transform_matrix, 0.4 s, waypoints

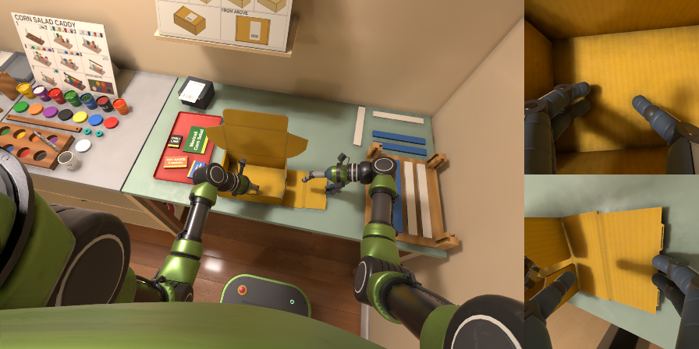R 524 -99 49, 1 49 -87, 4 -87 -49, 89, tips 0 -51 145, 12 54 147, -12 55 146. L 487 170 23, 46 2 -89, -10 -99 -8, 49, tips 0 33 145, 12 -33 147, -12 -33 147. Base. Camera 92 12 891, 45 10 -89, 21 -98 0
right matrix: 0.999 0.037 0.007 0.524 0.029 -0.870 0.492 -0.099 0.024 -0.492 -0.870 0.049; gripper: 0.089; thumb: 0.000 -0.051 0.145; index: 0.012 0.054 0.147; middle: -0.012 0.055 0.146
left matrix: 0.882 -0.103 0.460 0.487 -0.127 -0.992 0.022 0.170 0.454 -0.078 -0.888 0.023; gripper: 0.049; thumb: 0.000 0.033 0.145; index: 0.012 -0.033 0.147; middle: -0.012 -0.033 0.147
base: 0.000 0.000 0.000

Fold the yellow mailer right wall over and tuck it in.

right matrix: 0.999 0.037 0.005 0.523 0.030 -0.865 0.500 -0.086 0.022 -0.500 -0.866 0.082; gripper: 0.074; index: 0.012 0.046 0.146; middle: -0.012 0.045 0.147
left matrix: 0.887 -0.099 0.451 0.485 -0.130 -0.991 0.038 0.170 0.443 -0.092 -0.892 0.011; gripper: 0.058; thumb: 0.000 0.042 0.146; middle: -0.012 -0.034 0.147
